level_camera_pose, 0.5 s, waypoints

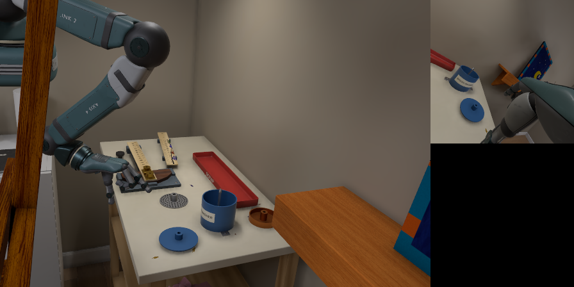R -185 480 841, 47 88 -5, 86 -47 -20, 71, tips 15 -12 123, 16 105 124, 6 43 76. Camera 618, 3 36 93, 100 -8 0
R454620460547588495586453480071t500500500i500500500m500500500

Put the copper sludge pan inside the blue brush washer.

R472619463543590500589457483043t500516502i499471501m500501498
